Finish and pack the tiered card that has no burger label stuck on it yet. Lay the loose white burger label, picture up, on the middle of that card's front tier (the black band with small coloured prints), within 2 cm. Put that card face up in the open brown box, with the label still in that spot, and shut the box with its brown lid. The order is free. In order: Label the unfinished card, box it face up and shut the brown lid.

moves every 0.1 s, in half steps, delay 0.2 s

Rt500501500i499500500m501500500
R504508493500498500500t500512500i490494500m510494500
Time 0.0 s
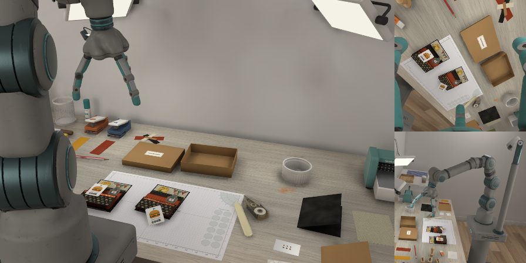C525 R440592517506599511596491527184t500394679i591553679m409553679e433493406

R511518482501494498500
R521534468501490496500t500510499i491495499m509495499
R528548456501486496500t500507499i491495499m509495499
R533560447501484496500t500506500i490494500m510494500
R537566439502482494500t500506500i490494500m510494500
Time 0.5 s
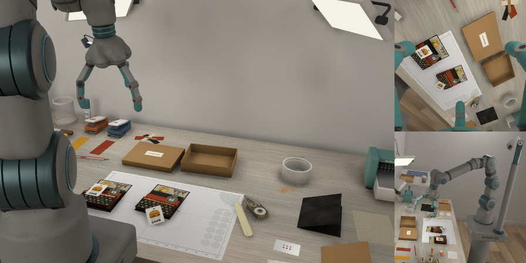C525 R443598512507599512594490532164t500408679i580546679m420546679e434493403

R538568436502480494500t500506500i489494500m511494500
R538570434502480494500t500507500i490494500m510494500
R538570436500482492500t500508500i490494500m510494500
R540568436500482492500t500509500i489494500m510494500
R540568436502482494500t500509500i490494500m510494500
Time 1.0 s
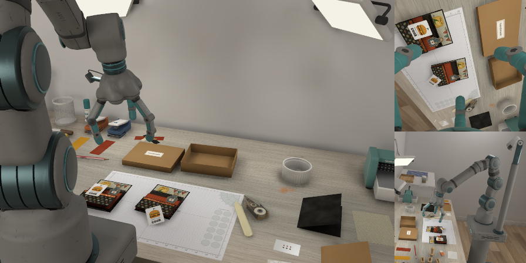C525 R454616495509598515586485548132t500418679i564537679m437537679e435493394

R540570436502482494500t500509500i490494500m510494500
R540570436502482494500t500509500i490494500m510494500
R538568434502482494500t500509500i490494500m510494500
R535562439502484494500t500512500i490494500m510494500
R532556449500488494500t500512500i490494500m511494500
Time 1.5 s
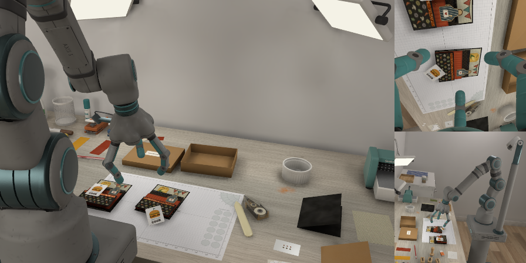C525 R464636478512598518576480562099t500433679i548528679m452528679e436494389

R525544459499490496500t500512500i489494500m511494500
R518530472501494498500t500512500i491495500m509495500
R510516484t500512500i495497500m505497500
R504506493t500512500i497498500
Rt500502500i496498499m504498499
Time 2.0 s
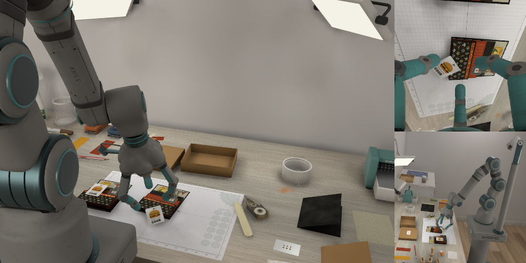C525 R471648466513597519569477569064t500452679i534519679m466519679e437496390

Rt500507497i488493495m513493495
Rt500503499i497498499m504498499
R499508502500498500500t500509498i493496497m507496497
R499522502t500501502i507504503m493504503
R499528502
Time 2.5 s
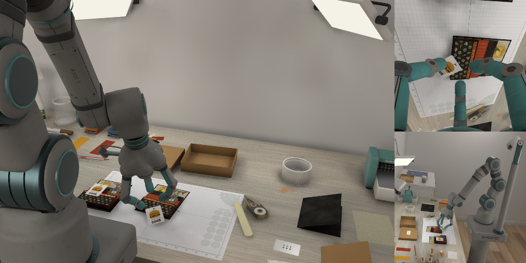C525 R471648466513597519569477569044t500463677i526515676m475515677e437496390

R500524500
R500518500
R500516500
R500510500
hold
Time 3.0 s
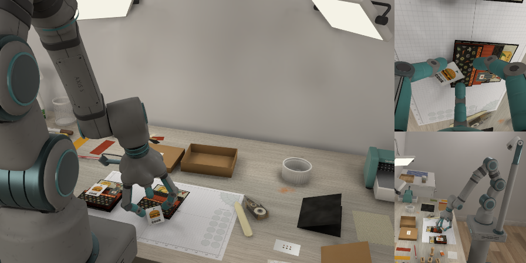C525 R471655466513597519568477570053t500463679i532518679m469518679e438498396

hold
Rt500502500i499499500m501499500
Rt500513500i489494500m511494500
hold
Rt500512500i489494500m511494500
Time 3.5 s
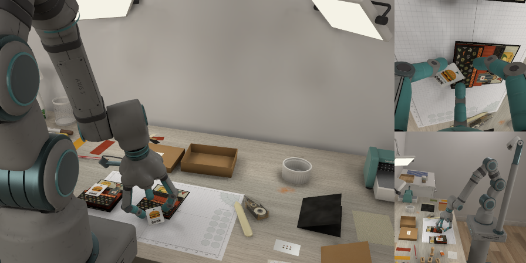C525 R471656466513597519568477570051t500465679i531518679m469518679e438499396

Rt500503499i496498498m504497498
Rt500502499i498499499m503497498
Ri499500499
hold
hold
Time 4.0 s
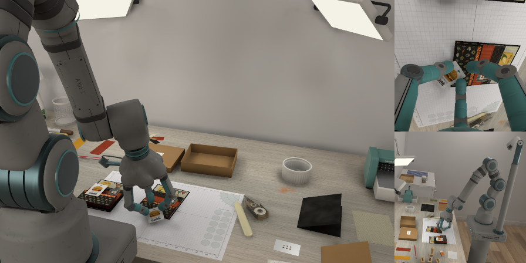C525 R471656466513597519568477570028t500476679i520512678m479514679e438498396

R500488500
R500478500
R501474502500504500500
R501478502501508502500
R503488505503514503500
R504496507503520503500
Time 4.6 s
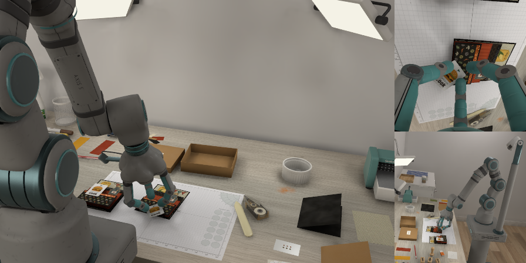C525 R472652467513597519569477569027t500476679i519512678m480513679e437497393

R504500507505524503500
R504500507507526506500
R504502507507526506500
R504502509505524503500
R504500507505524503500
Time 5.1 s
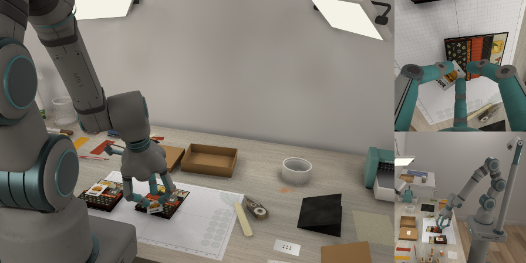C525 R472650468513597521581477553027t500476679i519512678m480512679e437497392

R504500507507526506500
R504500507507526506500
R504502507507524504500
R504502507507524504500
R502502507505524505500
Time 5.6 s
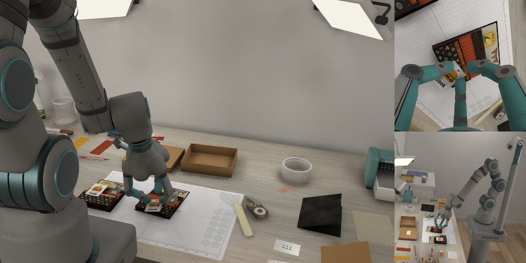C525 R474651470514596523593479531027t500476679i519512678m480512679e437499392

R504500509505524505500
R504500507507524506500
R503500505505522503500
R503500505505518503500
R503500505503514503500
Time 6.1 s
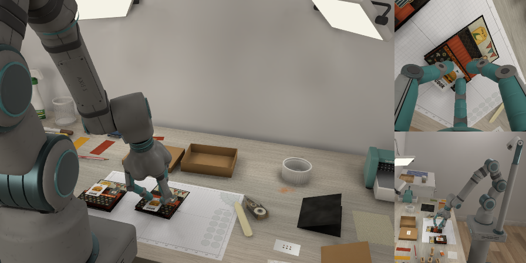C525 R475651473515596525598483507027t500476679i519512678m480512679e437501392

R501500502502510501500
hold
hold
hold
R500502500499496502500
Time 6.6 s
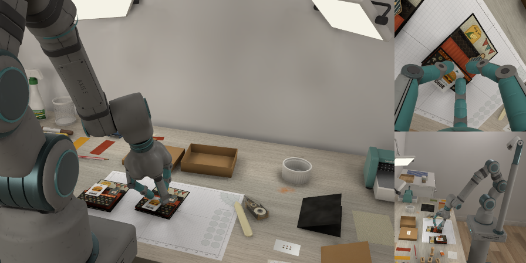C525 R475651474516595526599484495027t500476679i519512678m480512679e437502391

R500506500499494502500
R499506498500492500500t500502499i499499500m502498499
R499506498500492500500
R501508498500494500500
R501510498500496500500
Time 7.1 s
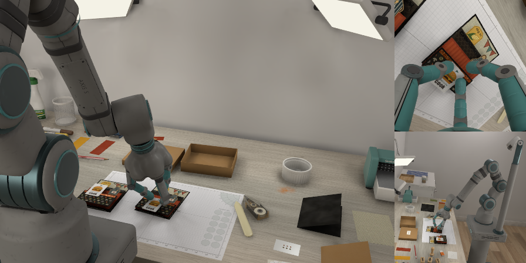C525 R475652473515595526599485499027t500476679i519512678m480512679e438502392

Rt500499500i502501500m499499500
R500502500t500494500i507504501m495502500
Rt500491500i509505501m492504500
Ri508504500m492504500
Ri505502500
